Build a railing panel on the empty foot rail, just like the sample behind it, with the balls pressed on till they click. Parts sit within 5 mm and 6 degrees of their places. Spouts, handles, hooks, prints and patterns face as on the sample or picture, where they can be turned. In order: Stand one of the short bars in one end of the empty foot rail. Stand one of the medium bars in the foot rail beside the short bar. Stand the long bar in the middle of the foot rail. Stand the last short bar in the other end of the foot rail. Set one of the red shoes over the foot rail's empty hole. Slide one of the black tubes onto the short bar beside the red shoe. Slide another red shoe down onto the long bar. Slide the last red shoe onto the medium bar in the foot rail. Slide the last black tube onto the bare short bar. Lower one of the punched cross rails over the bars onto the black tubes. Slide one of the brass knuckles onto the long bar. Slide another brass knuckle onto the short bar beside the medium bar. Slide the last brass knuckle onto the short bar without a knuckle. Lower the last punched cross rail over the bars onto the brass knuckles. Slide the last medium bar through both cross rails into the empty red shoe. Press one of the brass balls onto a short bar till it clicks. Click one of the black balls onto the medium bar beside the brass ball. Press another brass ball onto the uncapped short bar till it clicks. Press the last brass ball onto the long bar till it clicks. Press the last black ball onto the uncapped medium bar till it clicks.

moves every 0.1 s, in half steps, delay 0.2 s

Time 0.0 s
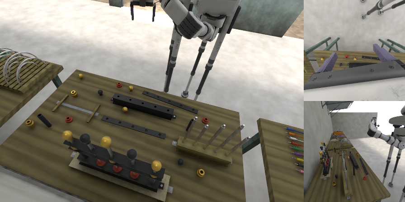C552 R494600481499600501600501495110e548576417

hold
B500498498
B499493494
B498486488
B496478482
B495471477
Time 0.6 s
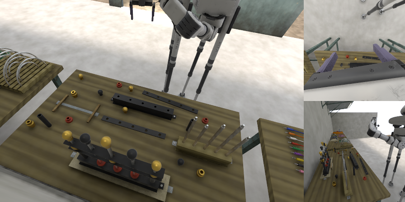C552 R491600484499600501600501494110e543576418

B495466473
B494463470
B493460467
B493459466
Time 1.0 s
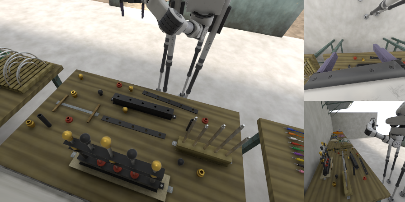C552 R470600497499600501599501485110e521576426

B493459466
B493461468
B494464470
B495468474
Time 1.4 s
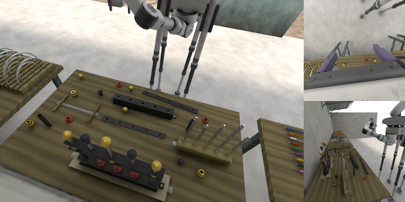C552 R450600514500600501597501475110e493576439

B496474478
B497480484
B498487489
hold
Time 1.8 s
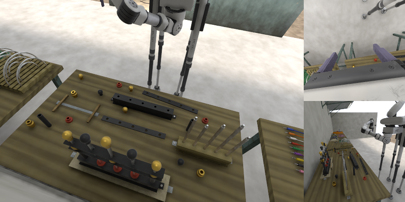C552 R439600524500600501595500470110e475576448

hold
hold
hold
hold
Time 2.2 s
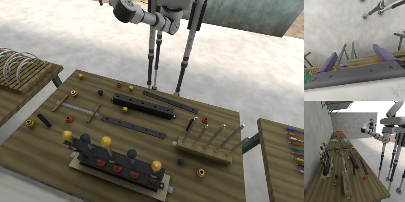C552 R438600526500600501595501469110e473576450

hold
R500490500e500490500
R500474500e500476500
R500462500e500462500
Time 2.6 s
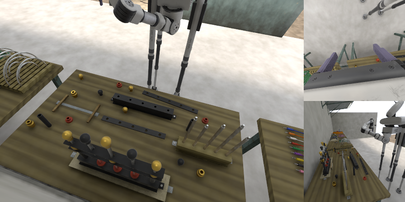C552 R437598526500600501595501469110e473576450

R500462500e500460500
R500470500e500468500
R500486500e500484500
R500496500
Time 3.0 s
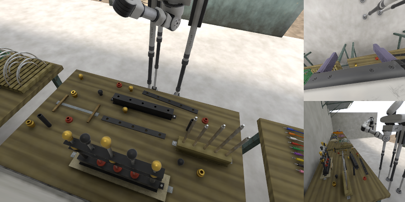C552 R438592526500600501595501469110e472568450

hold
hold
hold
R505502494502496499460
R509504484502490499460
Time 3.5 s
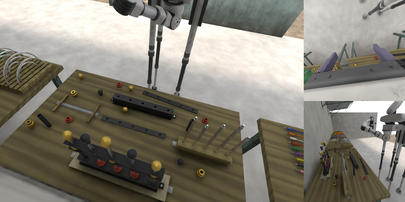C552 R438591526500600501595501469110e473568450

R517506471503480498460
R525508459506472498500
R531512450509466499500
R533512446509464499460
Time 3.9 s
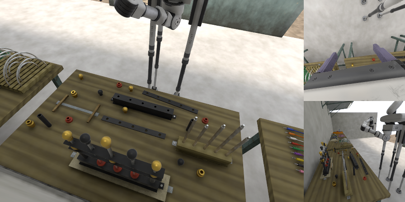C552 R442593519500600504599500485088e477569443

R533512446509462499460
R533512446510462500462
R532512444510462500500
R532512444510462500500
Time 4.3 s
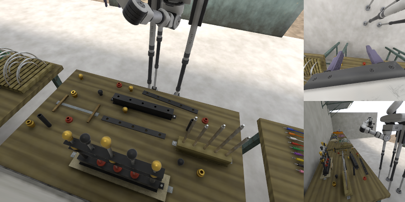C552 R448595509498599510600501509061e490572431

R532512444508462502500
R532514444508464502500
R531512442509464503500
R529512444508462504500
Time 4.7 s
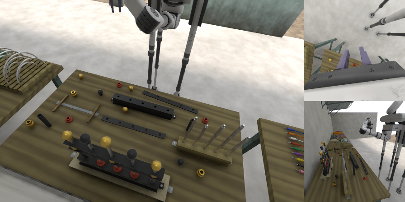C552 R454598497494598516593500536032e506577420

R529512444508462504500e581530469
R530512445508462504500e581534473
R529512444506462505500
R531512442506462505500
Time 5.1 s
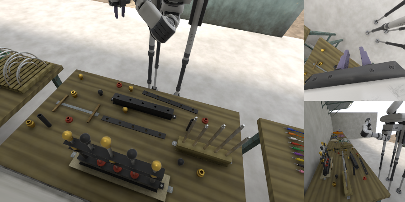C552 R460600485485597520580500560032e523583413

R531512442506462505500
R528512442505462507500
R528512442506464508500
R530512441506464508500
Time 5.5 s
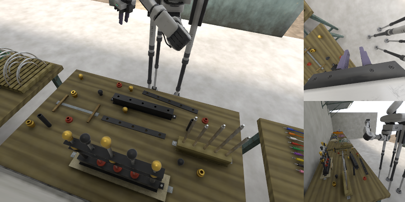C552 R467603472474595518558500582032e542590411

R530512441503462508500
R528512442503462508500
R528512442503462508500
R530512441503462508500
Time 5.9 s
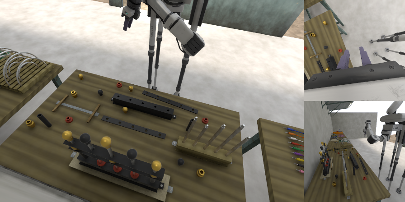C552 R473606461465593513537500593032e560597412

R530512441501462509500e566536522
R530512441501462509500
R530512441500462510500
R530512441500462510500
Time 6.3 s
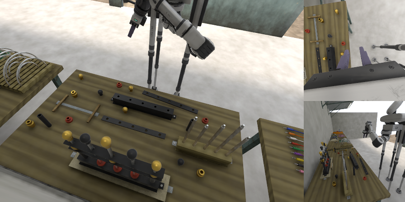C552 R480608447456590503506500600032e574604417

R530510441498462508500
R530510438498462508500
R530512438498462508500
R531512440497462509500
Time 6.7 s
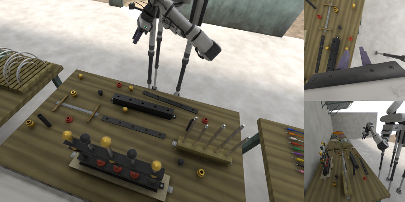C552 R486611434451587489479500598032e587610424

R531512440496462508500
R531510440496462508500
R533512439496462508500
R534512440496462508500
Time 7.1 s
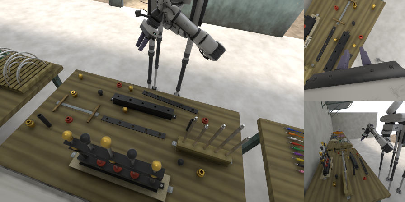C552 R492613421451583474453500588032e595614431

R534512440493462507500e519520524
R533510439493462507500e520518522
R535510437493462507500e514514520
R536510439492462506500e518510519
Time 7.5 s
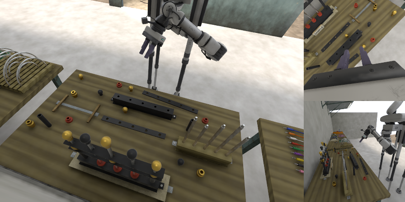C552 R498615410455579460433500574032e600619436

R536512439492462506500
R537512438492462506500
R538512435492462503500
R539512437492464503500
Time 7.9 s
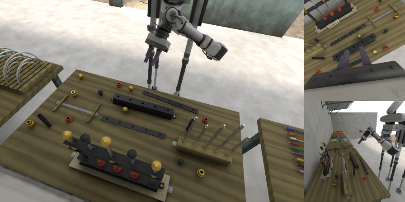C552 R507618395466575443414499550032e603621440

R537510441492470503500
R533510449494476502500
R522506465496484501500
R511504480497492499500
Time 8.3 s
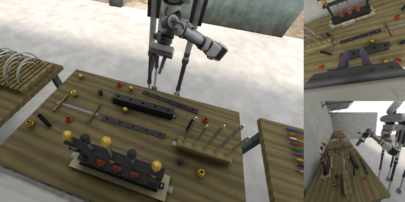C552 R514620384477572434406500533032e604622441

R504502492
hold
hold
hold
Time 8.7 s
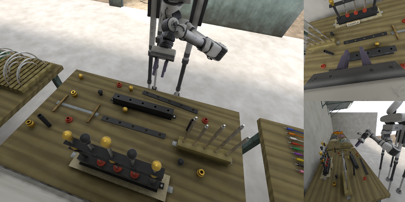C552 R515621381479571433405500530032e605622441

hold
R508502490
R519506478
R535512459501500502500
R550518442
R562522428
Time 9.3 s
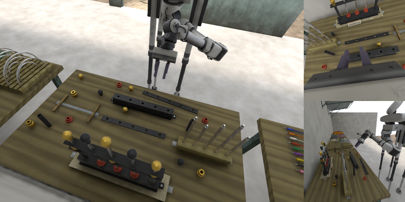C552 R520622375479571433405500530032e606624443

R568524422
R569524421
R571524420
R571522420
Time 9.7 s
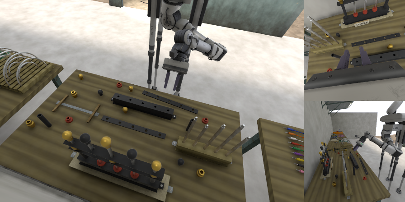C552 R535627359479571433405499530032e609628448

R573522419
R574520420
R572520421
R572518421
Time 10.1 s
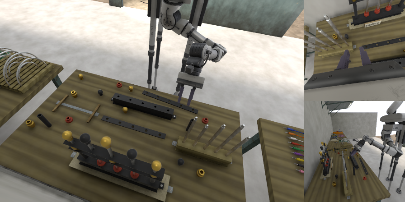C552 R548631344479571433405499530032e609629449

R568520422
R554520434
R539520447499500498500
R521516466
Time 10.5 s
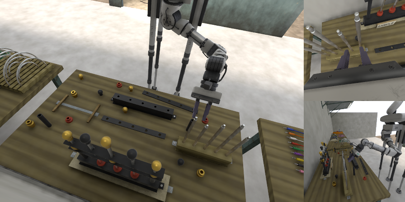C552 R563636327478571433405499530032e606628445

R508510483
hold
R499500498
hold
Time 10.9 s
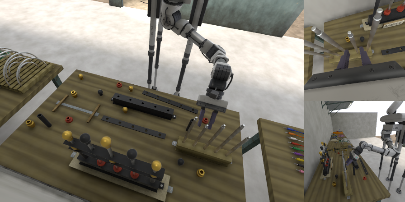C552 R565638324479571433405500530032e605627443

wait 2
R497512492
R494526485
R487546475
R485556467
R487550470
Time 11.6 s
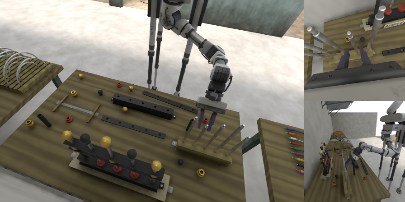C552 R564641321479571433405500530032e603629442

R493534478
R496516491
hold
hold
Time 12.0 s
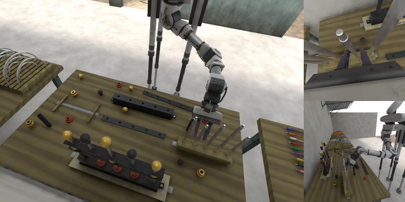C552 R561651316479571433405500530032e599631439

R500502500500502500468
hold
R500500500
hold
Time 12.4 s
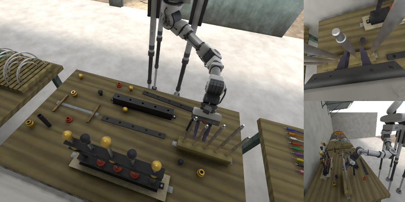C552 R561651316478571433405500531032e599632439

hold
hold
hold
hold
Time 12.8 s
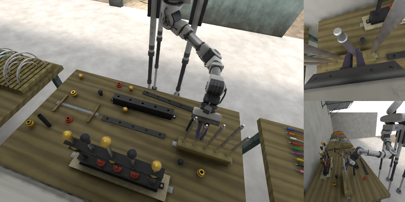C552 R561651316478571433405500531012e599632439

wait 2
R500492500
R500480500
R500460500
R500446500
R502442499
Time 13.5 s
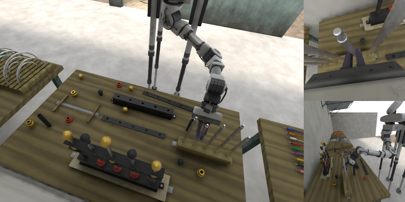C552 R561647316478571433405500531012e599630439

R500450500
R500466500
R500480500
R500490500
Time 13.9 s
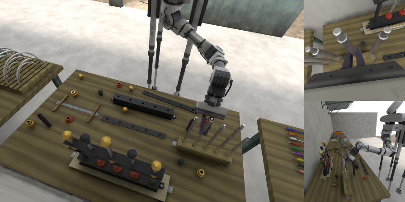C552 R561637316478571433405500531012e600624437

hold
hold
hold
R502492511
R503482525498500501500
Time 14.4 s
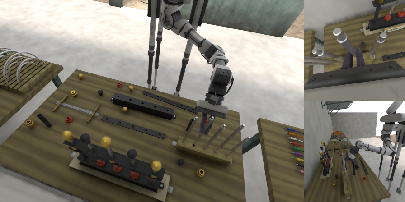C552 R561636316478571433405500531012e600623437

R493472551498502501500
R478470574e529516538
R454474585
R432482585
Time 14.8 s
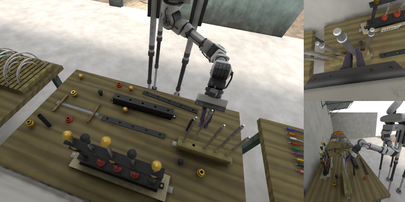C552 R560631325477570432405500531012e605625442

R416490579
R412494573503498501500
R408496568503496501500
R404498566502496499500
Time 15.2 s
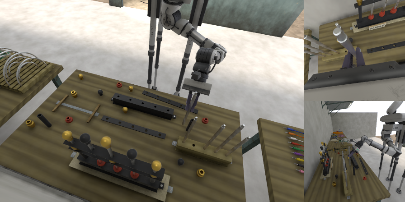C552 R542629344478571433405500530012e607627446

R403500564502496499500
R405502563
R406504564
R404506566
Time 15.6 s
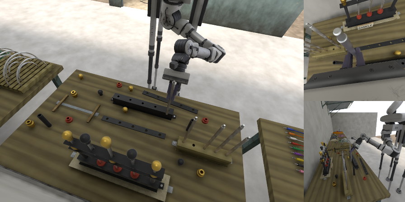C552 R522629357480572433404500528012e603627441

R406504564498502501500
R406504564
R406504564498502501500
R405500563
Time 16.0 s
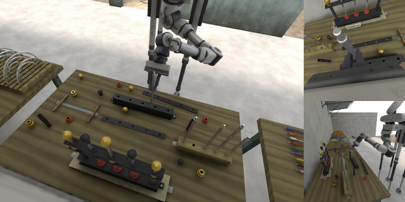C552 R504630369479571433404500529012e595626433

R404498561500502500500
R405498560
R417500549500502500500e433476456
R434502535e450458466
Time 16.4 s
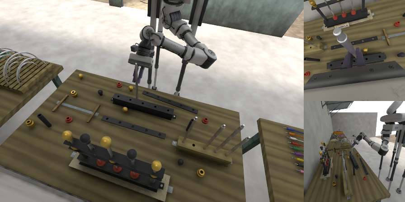C552 R482631383479571433405500530012e580623422

R460504520e469462480
R481506511e484482491
R492504503
hold
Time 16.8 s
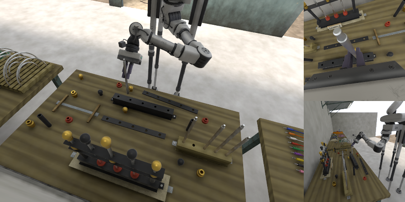C552 R475632387478571433405500530012e573617418

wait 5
R503498501
hold
hold
hold
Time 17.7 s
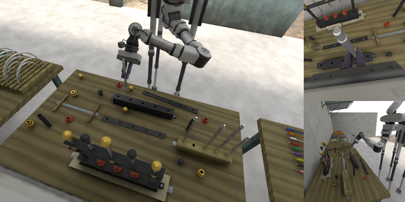C552 R474632387478571433405500531012e573617418

R491502501
R479504502
R462510504
R448514506
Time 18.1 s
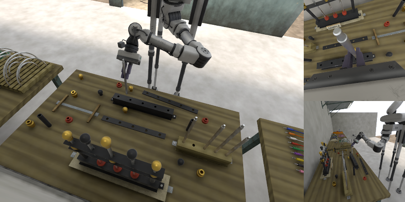C552 R472632387478571433405500531012e571617417

R447520507e449480482
R453524506500498500500e460470484
R472524505e477482491
R488520503e493500497
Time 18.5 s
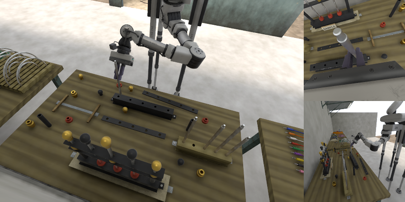C552 R462636389479571433405500530012e562614413

R498516501e503506501
R500510500
R500508500
R500508500
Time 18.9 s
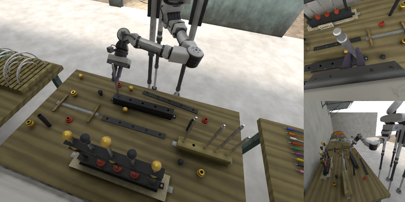C552 R460640389479571433405500530012e561614413

hold
hold
R501498502
R501494502
R501492502
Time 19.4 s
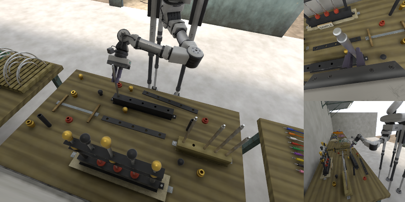C552 R461641389479571433405499530012e561615413

R501492502
R501498502
R501504502
R500508500
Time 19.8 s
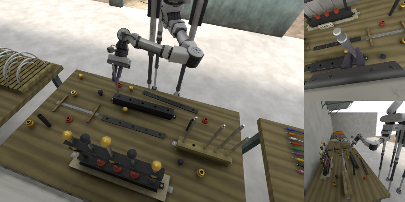C552 R461640389479571433405500530012e561614413

R500506500
hold
hold
R500498500
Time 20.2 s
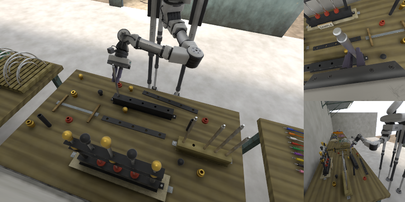C552 R461641389479571433405499530012e561615413

R500494500
R501492497
hold
R502498499
R502504499
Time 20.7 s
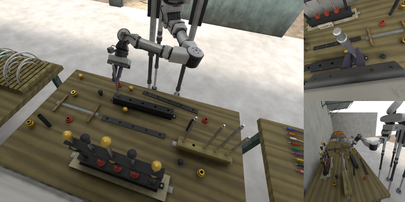C552 R461640389479571433404500530012e561614413

R500506500
R500506500
hold
hold
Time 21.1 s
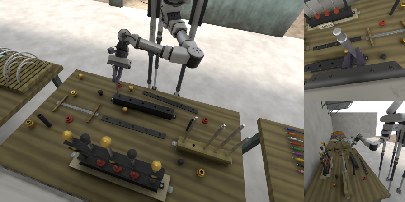C552 R461641389479571433404500530012e561615413

R500498500
R500494500
R497492502
R495492503
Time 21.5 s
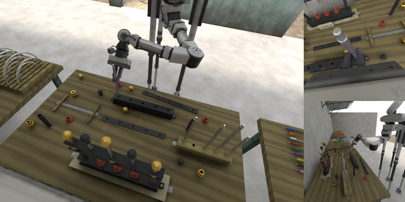C552 R461640389479571433404500530012e561614413

R495498503
R498504501
R500508500
R501506502
